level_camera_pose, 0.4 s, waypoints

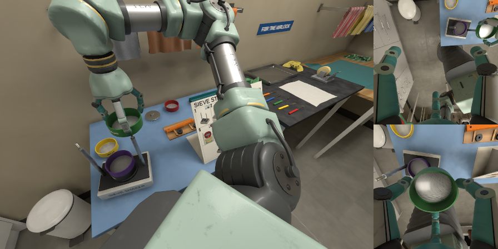R -181 270 303, 0 100 0, 100 0 -10, 94, tips 0 -61 147, 45 26 147, -45 25 146. L -407 10 126, 0 100 0, 59 0 81, 142, tips 0 82 147, 71 -41 147, -71 -41 147. Base. Head -54 44. Camera 1389, 0 70 72, 100 0 0
R455567326500600500600500490094t500500500i500500500m500500500 L398502282500600500559500581142t500500500i500500500m500500500 B500500500 E500500

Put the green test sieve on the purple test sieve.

R437575318500600500597500478079t500509500i493494500m511491499 L398502281 E501500
